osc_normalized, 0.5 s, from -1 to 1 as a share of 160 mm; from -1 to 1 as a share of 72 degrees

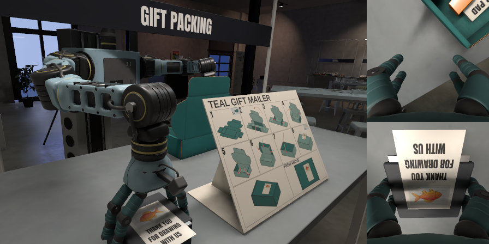R 581 -467 60, 0 -1 -100, -40 -92 1, 112, tips 19 -69 128, 19 73 127, -19 73 127, -19 -69 128. L 456 266 119, 29 0 -96, -91 -32 -28, 88, tips 19 52 131, 19 -52 131, -19 -52 131, -19 52 131. Base. Camera 787 -763 349, -42 87 -26, 89 45 3

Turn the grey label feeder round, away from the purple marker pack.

[0.000, -0.002, 0.082, 0.000, 0.002, 0.038, -0.97, 0.000, 0.000, 0.000, 0.000, 0.000, 0.000, 0.000, 0.000, 0.000, 0.000, 0.000, 0.000, 0.003, -0.004, -0.001, 0.000, 0.000, 0.000, -0.59, 0.000, 0.000, 0.000, 0.000, 0.000, 0.000, 0.000, 0.000, 0.000, 0.000, 0.000, 0.000, 0.000, 0.000, 0.000]
